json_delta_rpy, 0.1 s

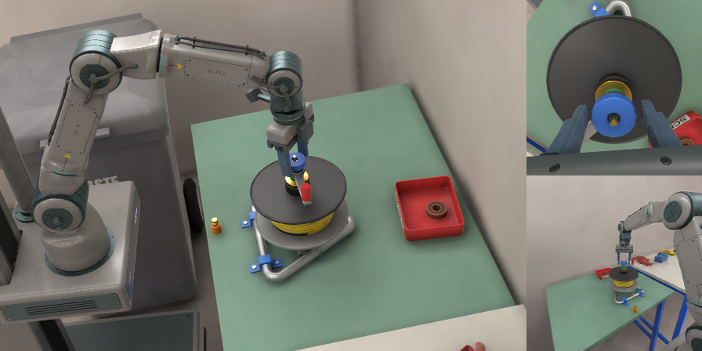R 578 -22 229, 0 0 -100, 57 82 0, 58. Camera 591 -1305 1379, -5 73 -68, 99 -5 -12

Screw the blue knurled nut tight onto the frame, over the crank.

{"arm": {"position": {"x": -0.6, "y": 0.4, "z": -0.3}, "rotation": {"roll": -0.1, "pitch": -0.1, "yaw": 11.0}}}
